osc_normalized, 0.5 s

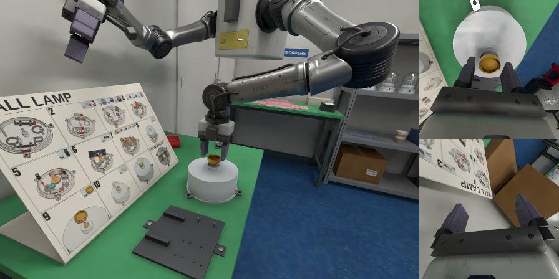R 662 185 403, 35 55 -76, -24 83 50, 94. L 347 320 124, 0 0 -100, -64 77 0, 52. Base. Camera 655 778 380, -49 -79 -36, -86 51 7

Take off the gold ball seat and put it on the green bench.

[0.000, 0.000, 0.000, 0.000, 0.000, 0.000, -1.00, 0.001, -0.003, -0.101, -0.003, 0.003, -0.001, 0.75, 0.000, 0.000, 0.000]
